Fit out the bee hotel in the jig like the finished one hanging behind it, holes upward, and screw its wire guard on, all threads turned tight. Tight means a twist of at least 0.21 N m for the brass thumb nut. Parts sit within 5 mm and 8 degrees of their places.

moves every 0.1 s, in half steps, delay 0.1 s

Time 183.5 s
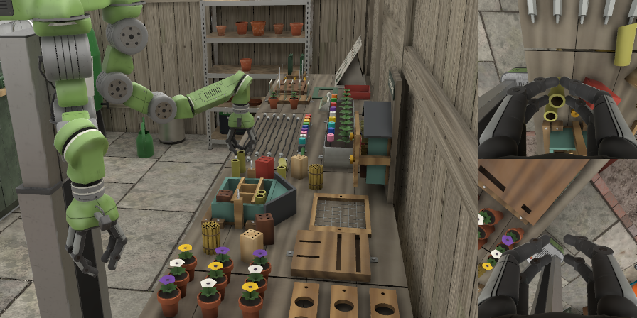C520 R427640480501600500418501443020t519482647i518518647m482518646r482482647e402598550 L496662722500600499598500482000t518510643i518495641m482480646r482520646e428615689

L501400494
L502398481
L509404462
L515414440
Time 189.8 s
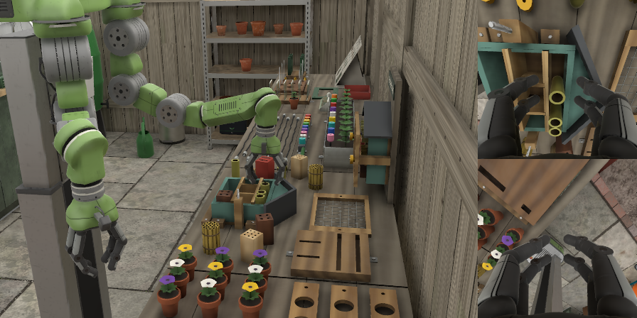C520 R427640480501600501418501443020t519482647i518518647m482518646r482482647e402597550 L516665650499600500598501482058t518537646i518463647m482462646r482538647e443613670

L538484578498516500500
L547490593500522500500
L550496598500526498500e538474529
L550498598500530498500
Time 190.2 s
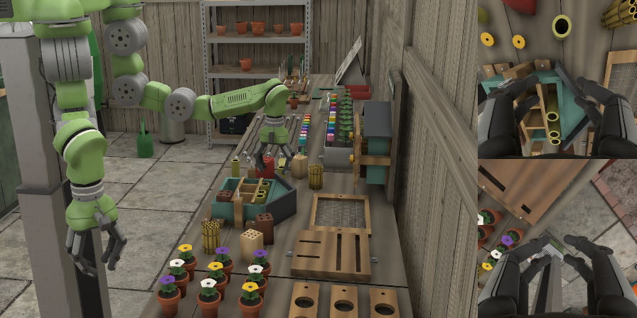C520 R427640480501600500418501443020t519482647i518518647m482518646r482482647e402597550 L527663671499600500593501464058t518537646i518463647m482462646r482538647e450608675

L548498598502532498500
L546500599502532498500
L548498598500532498500
L548498598500532498500
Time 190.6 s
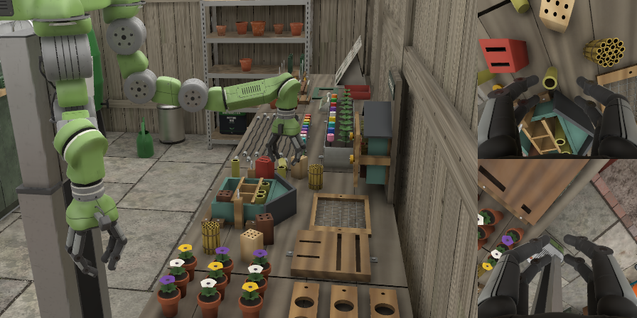C520 R427640480501600501418501443020t519482647i518518647m482518646r482482647e402597550 L538663691499600499582500443058t518537646i518463647m482462646r482538647e460603683

L548498596502528498500
L547498591502522498500
L537496574502516498500
L525496552500510498500
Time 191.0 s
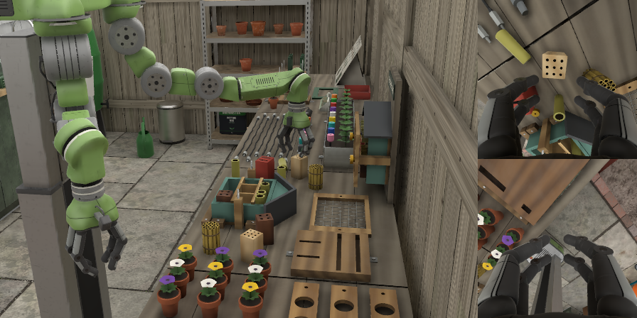C520 R427640481501600500418501443020t519482647i518518647m482518646r482482647e402597550 L547663709499600500573500431058t518537646i518463647m482462646r482538647e471594692

L512498528
L502498510502502498500
hold
L498498498
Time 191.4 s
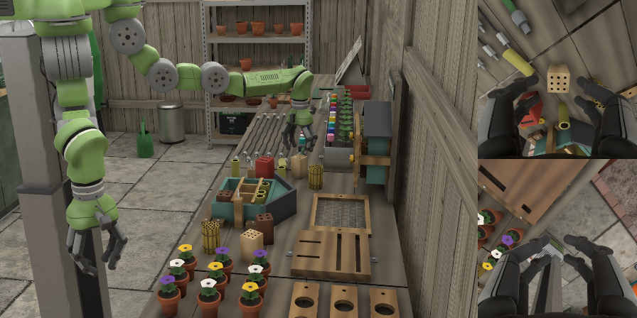C520 R427640481501600500418501443020t519482647i518518647m482518646r482482647e402597550 L548663711500600500571500430058t518537646i518463647m482462646r482538647e473593694

hold
L498504500
L498512498
L500520498
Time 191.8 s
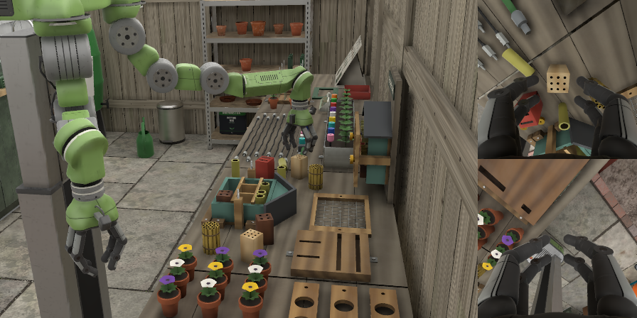C520 R427640480501600500418501443020t519482647i518518647m482518646r482482647e402597550 L549665711500600500572500430058t518537646i518463647m482462646r482538647e473593694

L500530498
L498534498
L498526500
L498514500
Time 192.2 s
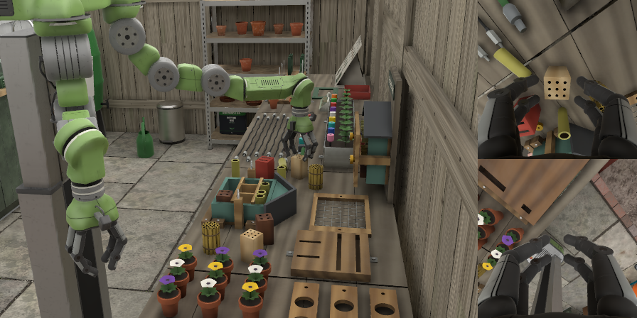C520 R427640480501600500418501443020t519482647i518518647m482518646r482482647e402597550 L549671711500600500571500430058t518537646i518463647m482462646r482538647e474595694

L496506501
hold
hold
hold
hold
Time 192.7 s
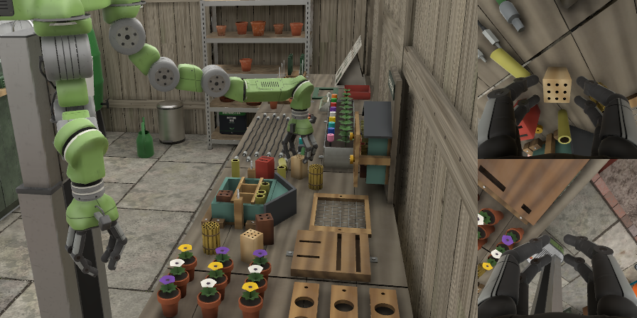C520 R427640480501600500418501443020t519482647i518518647m482518646r482482647e402597550 L549671711500600500571500430058t518537646i518463647m482462646r482538647e474595694

hold
L496498499
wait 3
Lt500495500i500506499m500505500r500494500
Lt500489500i500511499m500511500r500489500
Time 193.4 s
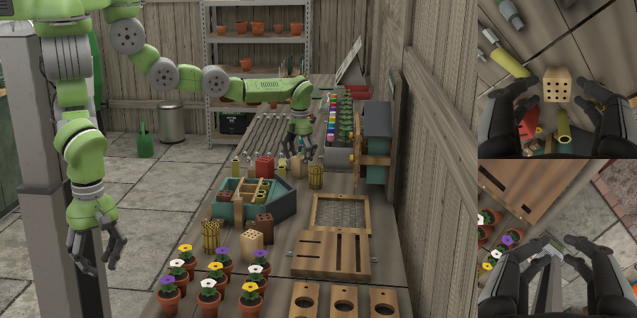C520 R427640480501600500418501443020t519482647i518518647m482518646r482482647e402597550 L548671711500600500571500430056t518536646i518464647m482463646r482536647e474596694

Lt500488500i500512500m500512500r500488500
Lt500499500i500501500m500501500r500498500
Lt500497499i500506499m500505499r500495499
Lt500492498i500513497m500512497r500488497
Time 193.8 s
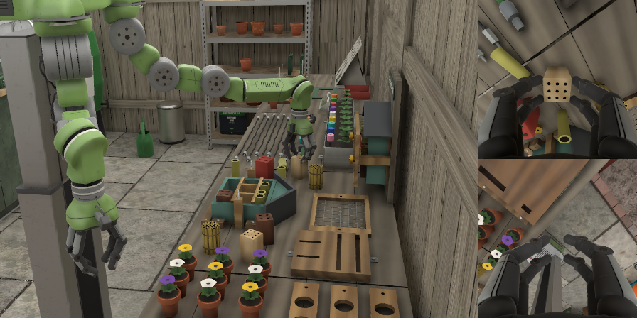C520 R427640480501600500418501443020t519482647i518518647m482518646r482482647e402597550 L548671711500600500571500430042t518529646i518471646m482471646r482529647e474596694

Lt500488497i500517496m500516496r500484496
L498498500
L498490500r500485496
L498478500t500490497
L498454500500498500500
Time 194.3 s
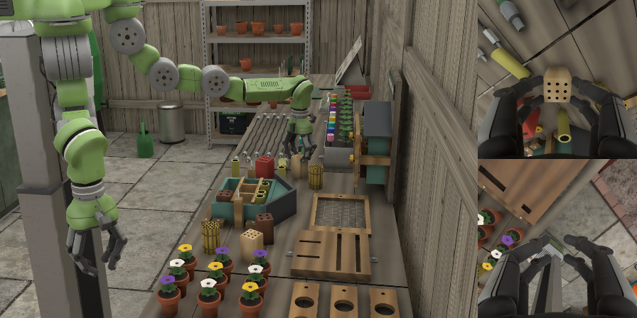C520 R427640481501600500418501443020t519482647i518518647m482518646r482482647e402597550 L548668711500600500572500430040t518528646i518472646m482472646r482528646e473595694

L498426500500494500500
L493408497500492500500
L488398492500490500500
L480400480500488500500
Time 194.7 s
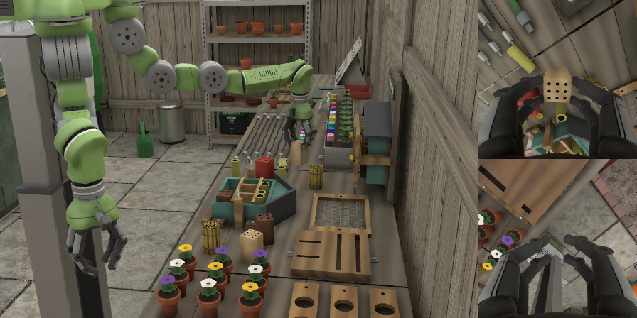C520 R427640481501600500418501443020t519482647i518518647m482518646r482482647e402597550 L548652710501600500575500434040t518528646i518472646m482472646r482528646e471590693

L466406464498486500500
L453424448498486502500
L440446436500484502500
L433466428500484502500
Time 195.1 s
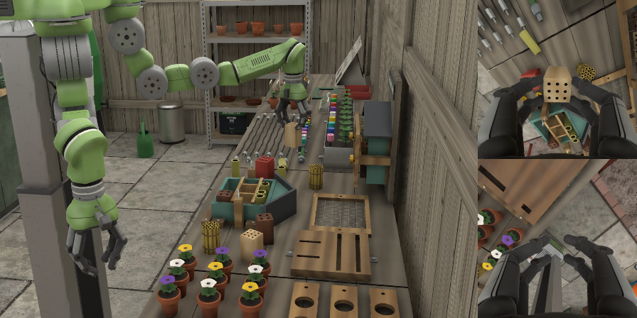C520 R427640480501600500418501443020t519482647i518518647m482518646r482482647e402597550 L537635698502600501583499444040t518528646i518472646m482472646r482528646e463588688

L429484422498482502500
L427494421498482502500
L427500421498482502500
L427500421498482502500
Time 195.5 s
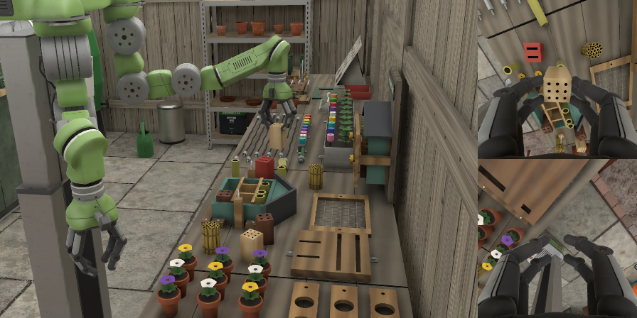C520 R427640480501600500418501443020t519482647i518518647m482518646r482482647e402597550 L522633681502600500590498455040t518528646i518472646m482472646r482528646e449593681

L427500421499482504500
L427502421499482504500
L427502421498484502500
L427502419500484502500
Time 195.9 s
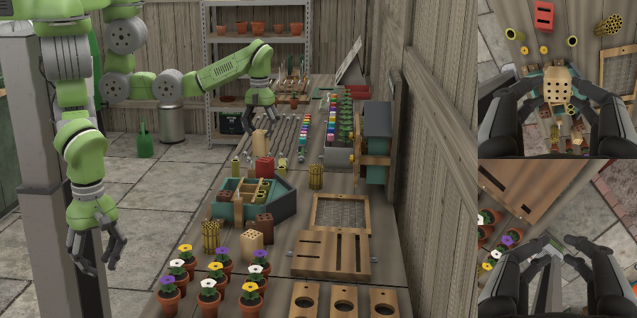C520 R427640480501600500418501443020t519482647i518518647m482518646r482482647e402597550 L507633663501600500594499467040t518528646i518472646m482472646r482528646e436596675

L427502421500484502500
L427508421498484502500
L427516423498486502500
L435528429498488502500
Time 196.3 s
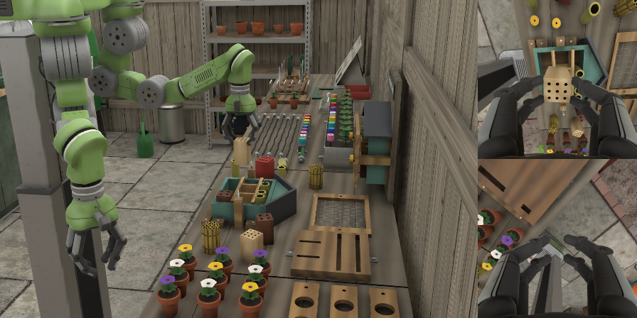C520 R427640480501600500418501443020t519482647i518518647m482518646r482482647e402597550 L492635646501600501597499478040t518528646i518472646m482472646r482528646e426600673

L445546442498490500500
L462552461498492500500
L478544482e488530500
L491526496e492510502
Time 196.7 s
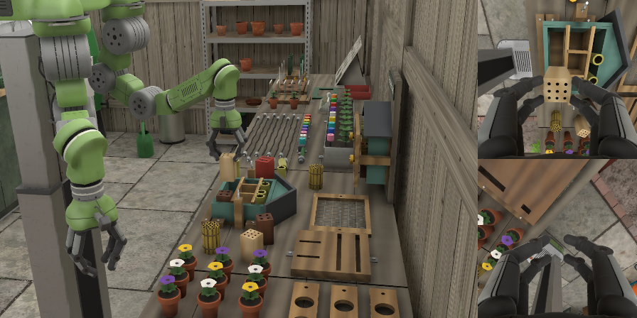C520 R427640480501600500418501443020t519482647i518518647m482518646r482482647e402597550 L485645639501600500598499482040t518528646i518472646m482472646r482528646e421609672

L496512501e496502501
Le500500500
hold
hold
L498502502500498502500
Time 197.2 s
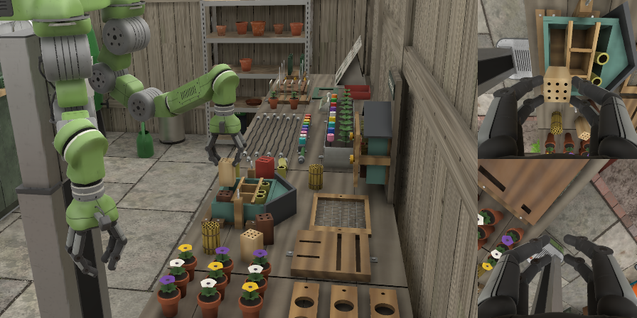C520 R427640480501600500418501443020t519482647i518518647m482518646r482482647e402597550 L485646639501600500598499482040t518528646i518472646m482472646r482528646e420609673

L498508502500496502500
L499514504
L499516504e496506503
L498518502e495504503
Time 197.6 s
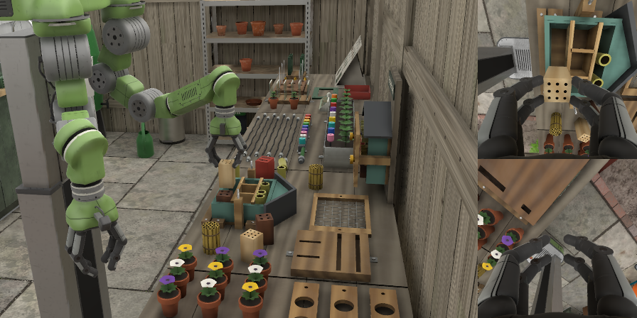C520 R427640480501600501418501443020t519482647i518518647m482518646r482482647e402597550 L485649639500600500599501484040t518528646i518472646m482472646r482528646e420610673

L498520500e496506501
L496526503e495508503
L498530502
L498538500
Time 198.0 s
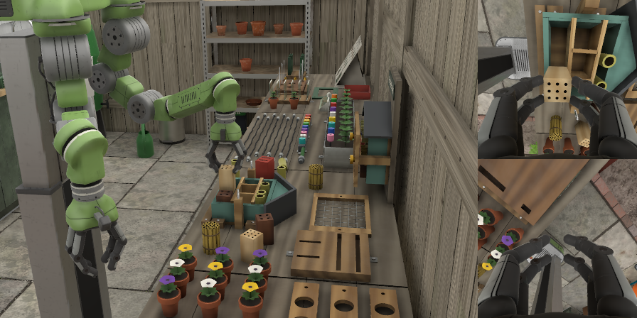C520 R427640480501600500418501443020t519482647i518518647m482518646r482482647e402597550 L485654639499600500599501484040t518528646i518472646m482472646r482528646e419612673

L498542500
L498542500
L498542500
L498534500
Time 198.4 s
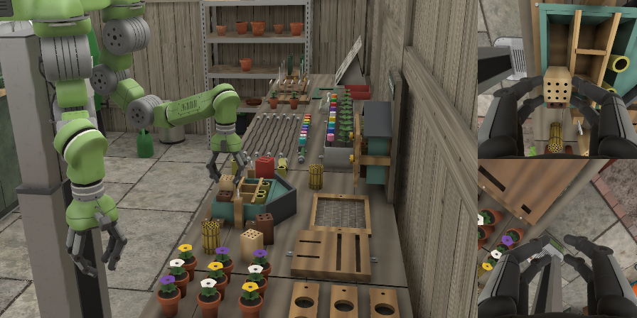C520 R427640480501600500418501443020t519482647i518518647m482518646r482482647e402597550 L485663639499600500599501484040t518528646i518472646m482472646r482528646e419617674

L496526501
L498518500
L498512500
hold
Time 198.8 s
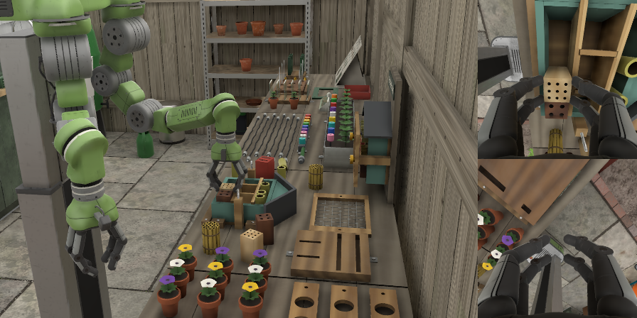C520 R427640480501600500418501443020t519482647i518518647m482518646r482482647e402597550 L485668638500600500599500484040t518528646i518472646m482472646r482528646e418619674

Li500516495m500514497r500486496
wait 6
Lt500494498i500510497m500508498r500491498
Lt500499500i500502500m500502500r500498500
Lt500501500i500499500m500499500r500501500
Lt500501500i500499500m500499500r500501500
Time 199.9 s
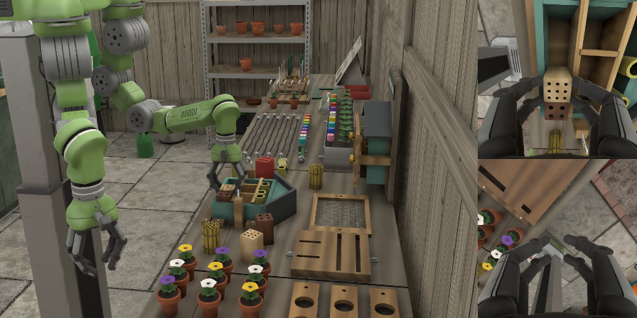C520 R427640480501600500418501443020t519482647i518518647m482518646r482482647e402597550 L485669638500600500599500484043t518530646i518470646m482470646r482529646e418619674

Lt500502500i500498500m500498500r500502500
Lt500502500i500498500m500498500r500503500
Lt500503500i500498500m500498500r500504500
Lt500502500r500504500
hold
Lr500503501
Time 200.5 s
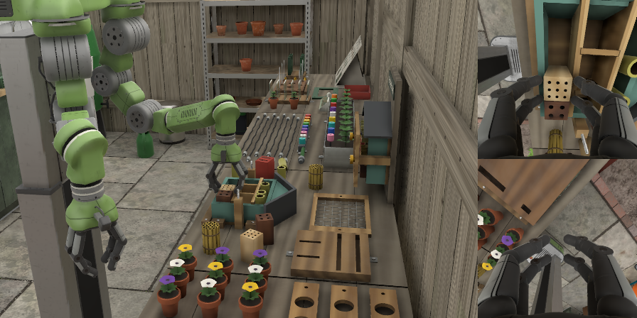C520 R427640480501600501418501443020t519482647i518518647m482518646r482482647e402597550 L485669638500600500599500484049t518533646i518468646m482468646r482532646e418619674

L499494504
L498482502
L500466498500502500500i500499500
L502442487500506500500m500499500r500499500
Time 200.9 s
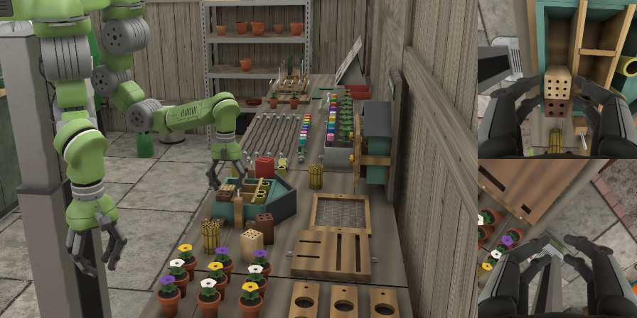C520 R427640480501600500418501443020t519482647i518518647m482518646r482482647e402597550 L485663638500600500598500483049t518533646i518468646m482468646r482534647e418618674

L506430470500508500500i500499500
L513436444500512500500
L519454421500514500500
L522472408500516500500t500501500
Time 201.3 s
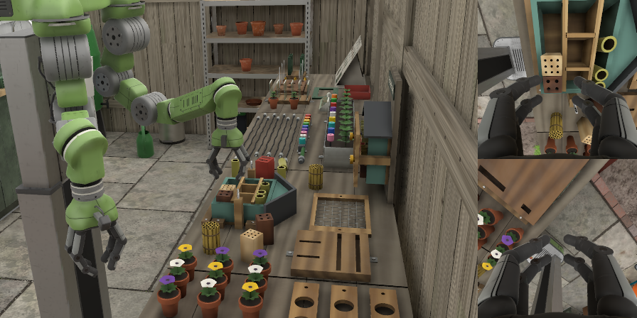C520 R427640480501600500418501443020t519482647i518518647m482518646r482482647e402597550 L488652627500600501597500475050t518533646i518467646m482467646r482534647e426610667

L524484404500518500500
L524492404498520500500
L522496404498522498500
L522498404498522498500
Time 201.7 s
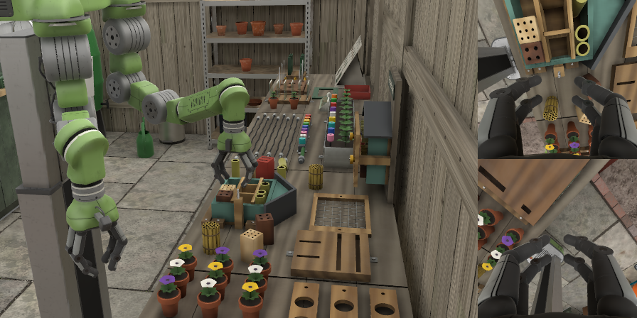C520 R427640480501600500418501443020t519482647i518518647m482518646r482482647e402597550 L493650605500600501592501461050t518534646i518467646m482467646r482534647e437606654

L523498402496520499500
L524500404496520499500
L524506404498520498500
L524514404498518498500
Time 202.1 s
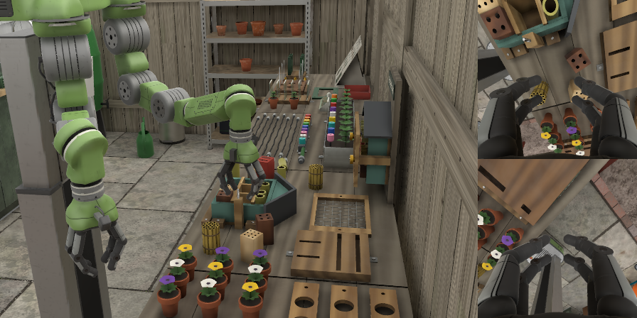C520 R427640480501600500418501443020t519482647i518518647m482518646r482482647e402597551 L498651584499600501585501448050t518534646i518467646m482467646r482534647e446600638

L523524410496516499500
L518542425496514499500
L512550449498510498500
L505544475
